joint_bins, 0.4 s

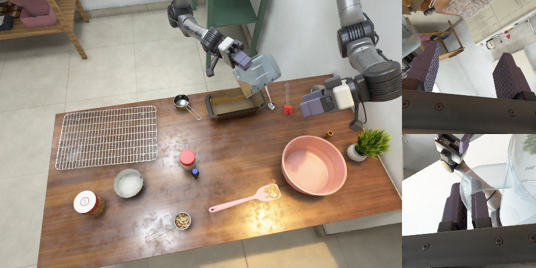R joints -1 10 -32 119 46 -20 -105, 431 25 281, 67 74 11, -17 30 -94, 10. L joints 46 24 -18 79 83 -92 79, 623 193 346, 10 -80 -59, 76 -33 57, 70. Torso joints 438. Base. Camera 1028 -41 896, -45 -7 -89, -14 99 -1

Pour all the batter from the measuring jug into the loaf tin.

118 98 104 134 40 89 86 0 128 128 128 128 128 128 128 190 128 128 128 128
